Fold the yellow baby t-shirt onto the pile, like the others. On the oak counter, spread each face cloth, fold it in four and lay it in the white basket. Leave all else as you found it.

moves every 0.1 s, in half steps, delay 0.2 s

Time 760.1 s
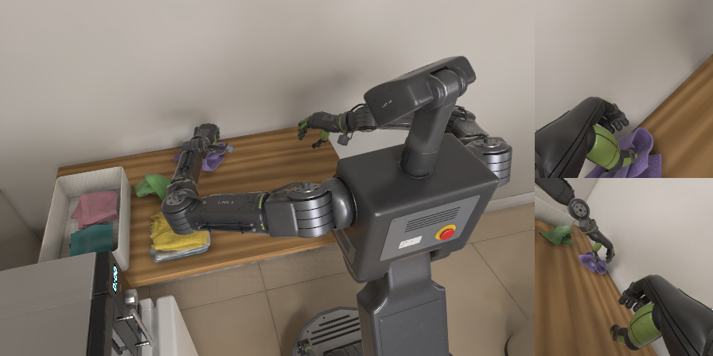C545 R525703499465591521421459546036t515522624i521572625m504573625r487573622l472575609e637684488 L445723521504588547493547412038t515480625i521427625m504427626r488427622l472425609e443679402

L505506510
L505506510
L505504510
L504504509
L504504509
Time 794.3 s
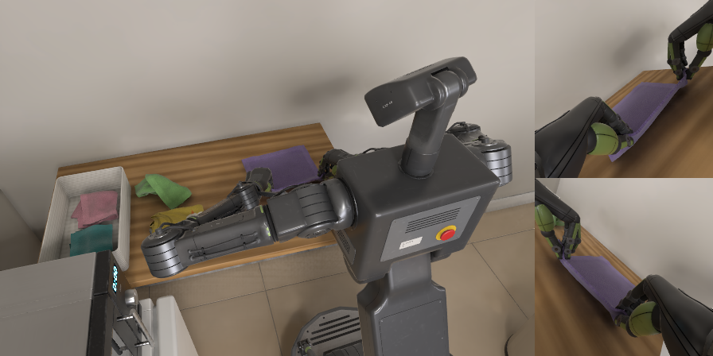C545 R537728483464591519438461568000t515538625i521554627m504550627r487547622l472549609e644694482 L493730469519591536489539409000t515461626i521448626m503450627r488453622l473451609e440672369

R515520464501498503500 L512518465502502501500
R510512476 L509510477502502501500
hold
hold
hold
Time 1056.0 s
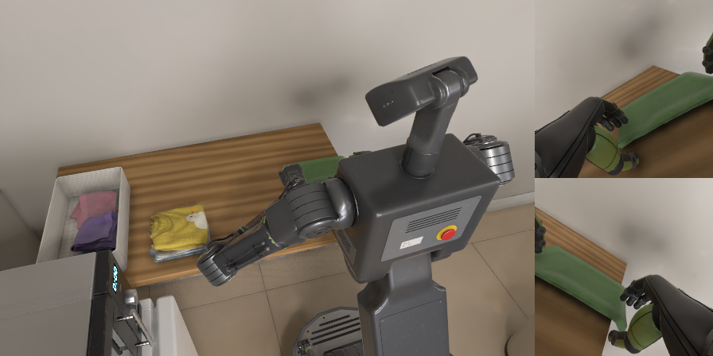C545 R565733488477593530479466591052t515513625i521580625m504580625r487580622l472581610e655699474 L517733477507593537521535409052t515487625i521421626m504420626r487419622l472419610e460713387

R501494494494500499500 L501496494494500499500
R501496494494500499500 L501494494494500499500
R502496497494500499500 L500494496496500500500
hold
R501498498
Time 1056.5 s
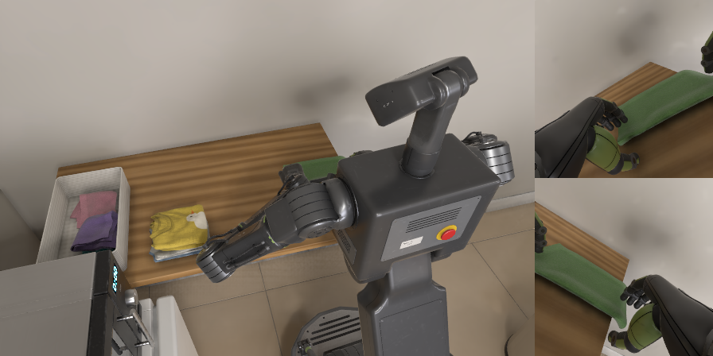C545 R565732487478595524478472593053t515513625i521581625m504580625r488581622l472583610e655698474 L517733476509595531522529407053t515487625i521420625m504419625r487419622l472417609e460712390

hold
hold
R502480504497496498500 L500476500493506503500t500510499i500489500m500489500r500489500l500492500
R504462509491494495500 L498452503486514503500
R508458514490494494500 L499450506483516504500t500508500l501495499
R508462514490492494500 L500460504485518505500l500497499e483466543
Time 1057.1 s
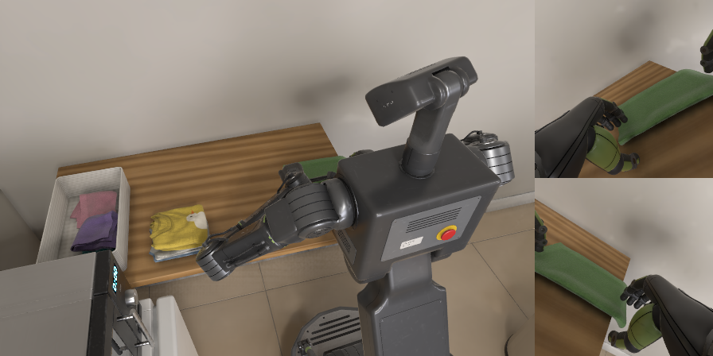C545 R565730487479595521477474594053t515513625i521581625m504580625r488581622l472583610e655696475 L517731475509596528520526405057t515489625i521417625m504417625r487416622l472414609e459711392

R510470513494492494500 L504470505488522504500e484468534
R513476513496492495500 L509478505490524505500e487472529
R518480513499492497500 L512484507490526505500e494478529
R521484515501492498500 L517484510490526505500
R527488517501492498500 L523486512491526504500
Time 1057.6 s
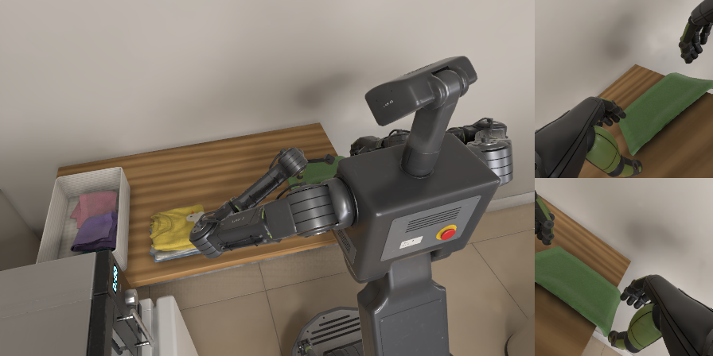C545 R568721491484598512469483594053t515513625i521581625m504580625r488581622l472583610e659688478 L518721477508599514500514401074t515498625i521409625m504409625r487408622l472407608e455703403

R531488519501492498500 L527488514491526504500
R532486520503490499500 L528488515491526506500
R535488519503490499500 L528490515491526506500
R538490519501492498500 L528492515491526504500
R538490519501492498500 L531494514491526504500
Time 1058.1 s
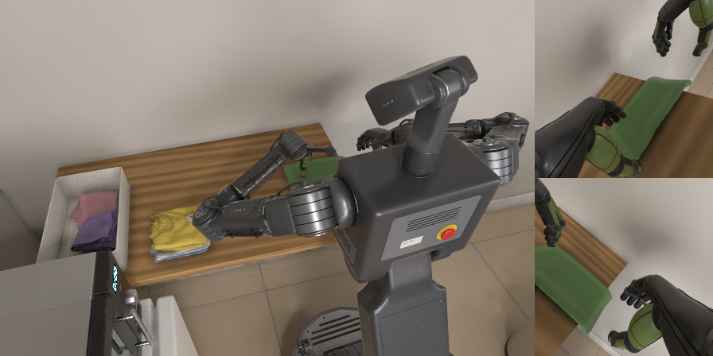C545 R574718496484598512462482591053t515513625i521581625m504580625r488581622l472583610e670680473 L523718480506600504477505403074t515498625i521409625m504409625r487408622l472407608e457699414

R538490519501492498500 L531494514490526505500
R540492520502492497500 L528496515490526505500
R539494517502492497500 L528498515491526506500
R538494514501492498500 L527498514493526507500
R537496513503492499500 L527498514495526509500
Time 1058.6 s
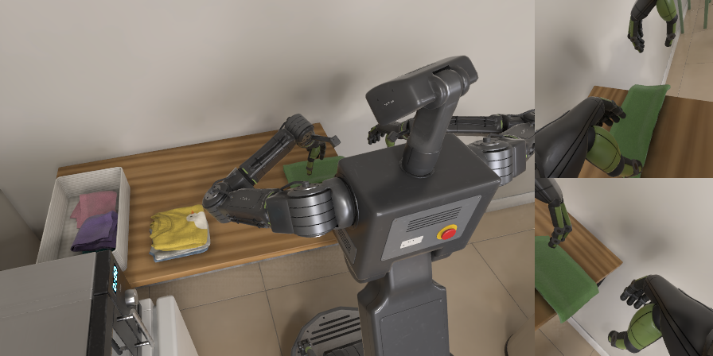C545 R586716502485598513453482587053t515513625i521581625m504580625r488581622l472583610e681672465 L532717485499600492451493413074t515498625i521409625m504409625r487408622l472407608e463696426

R535496512504492500500 L528498515495526509500
R534496509504494500500 L528498515494526510500
R535496508504494500500 L529498513494526510500
R535496508504494500500 L530500516495526509500
R536496510504494500500 L530500516495526509500
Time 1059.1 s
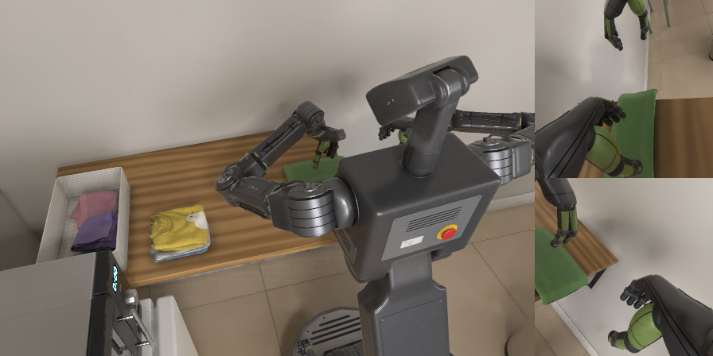C545 R596715506485598514447480582053t515513625i521581625m504580625r488581622l472583610e689666455 L539717489487598487432482429074t515498625i521409625m504409625r487408622l472407608e471692437

R536498510504494500500 L531500514494524510500
R535498508504494500500 L530502516494524510500
R535498508504494500500 L532502517495526509500
R534496509504494500500 L533502515495526509500
R536496510504494500500 L534502516494526510500
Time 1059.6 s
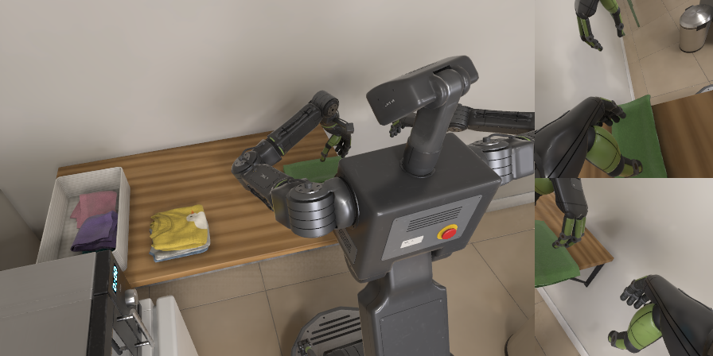C545 R606715510483597518442476578053t515513625i521581625m504580625r488581622l472583610e694660446 L548718494475596486419471449074t515498625i521409625m504409625r487408622l472407608e482687447

R534498507504496500500 L530504516495524509500
R521498504503498499500 L518502509497514505500
hold
hold
L497496498501500498500
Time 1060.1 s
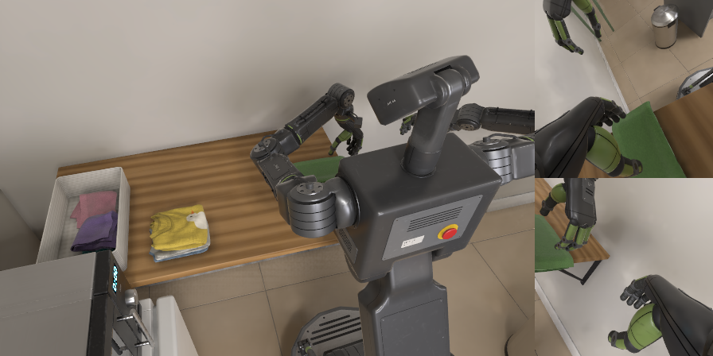C545 R616714513482596521439473575053t515513625i521581625m504580625r488581622l472583610e697655439 L556719499464592487413462469074t515498625i521409625m504409625r487408622l472407608e494683454

hold
L499498497
hold
L507502500499502506500
L521506504495508516500e545472523
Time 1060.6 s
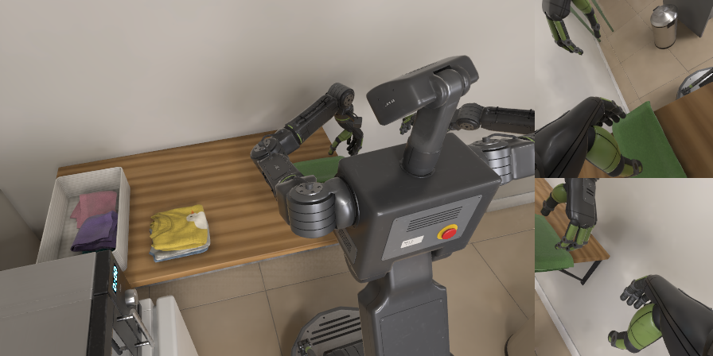C545 R615714513482596521439473574053t515513625i521581625m504580625r488581622l472583610e697655439 L556719499464593487413462469074t515498625i521409625m504409625r487408622l472407608e494683454

L532508505493512524500e562456529
L534510507493512526500e569452526
L527514505494512525500e567456520
L520516503494512525500e567464513
L511518502496510518500e556474508
